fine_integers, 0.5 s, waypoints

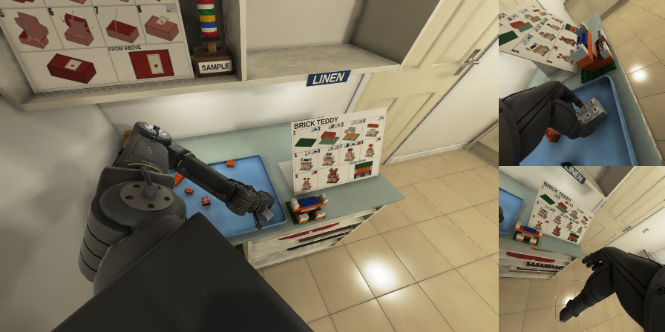R 351 -241 366, 0 0 -100, 92 39 0, 81, tips 13 -10 103, 18 89 104, 3 90 105, -11 90 102, -24 88 86. L 361 207 23, 0 0 -100, -99 14 0, 17, tips 13 -18 105, 13 -60 106, 5 -36 62, -8 -34 55, -18 -32 50. Base. Head 43 49. Camera 109 53 611, 48 45 -75, 68 -73 0
35103,-24064,36581,17345,26161,27,8060,1257,-1040,10328,1774,8902,10426,332,8964,10527,-1053,8993,10217,-2366,8786,8575,36149,20738,2268,-20646,23667,-32,1743,1281,-1799,10458,1275,-5958,10557,520,-3647,6196,-811,-3379,5526,-1771,-3236,4966,0,0,0,7492,8489

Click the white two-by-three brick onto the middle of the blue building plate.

35115,-24027,36586,17423,26177,25,8060,1252,-1034,10329,1776,8898,10428,330,8961,10529,-1056,8989,10218,-2368,8783,8577,37511,19274,9268,-19070,24974,0,9,1579,-4967,9227,1797,-2769,9205,523,-3653,5716,-810,-3378,5179,-1676,-3261,4738,33,59,0,7472,8495
